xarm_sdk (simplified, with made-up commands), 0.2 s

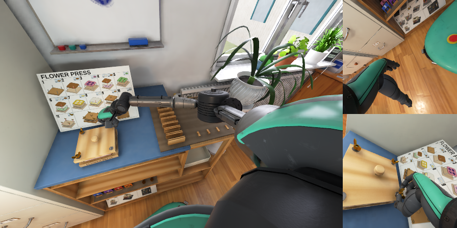R 589 -9 864, 12 3 -99, 69 72 11, 2, tips 18 34 106, 19 56 107, 6 45 62, -10 43 56, -22 42 51. L 50 374 457, -34 19 -92, -94 -2 34, 96, tips 15 12 123, 21 -106 124, 4 -106 125, -13 -107 122, -28 -104 102. Base. Head -33 43. Camera 96 -45 1367, 57 -40 -72, -54 -84 3
right.set_servo_cartesian([589.1, -9.3, 864.4, 173.9, 3.9, 135.7])
right.set_gripper_position(15)
right.move_thumb(18.2, 33.8, 106.4)
right.move_index(18.6, 56.4, 107.4)
right.move_middle(6.5, 44.6, 62.5)
right.move_ring(-10.0, 43.0, 56.0)
right.move_little(-21.9, 41.6, 50.8)
left.set_servo_cartesian([49.9, 374.5, 456.7, 159.5, 10.6, -93.0])
left.set_gripper_position(850)
left.move_thumb(15.0, 12.0, 123.1)
left.move_index(21.1, -105.7, 124.2)
left.move_middle(4.0, -106.2, 125.3)
left.move_ring(-12.6, -106.9, 121.5)
left.move_little(-28.2, -104.4, 102.2)
base.move(0.0, 0.0, 0.0)
head.move(-32.7, 42.7)

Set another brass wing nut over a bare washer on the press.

right.set_servo_cartesian([588.3, -8.7, 864.1, 173.9, 3.9, 135.7])
right.set_gripper_position(0)
right.move_thumb(18.2, 36.9, 105.3)
right.move_index(19.6, 52.4, 105.4)
right.move_middle(6.5, 44.6, 62.4)
right.move_ring(-10.3, 43.5, 56.0)
right.move_little(-21.7, 41.6, 50.3)
base.move(0.0, -0.1, 0.0)
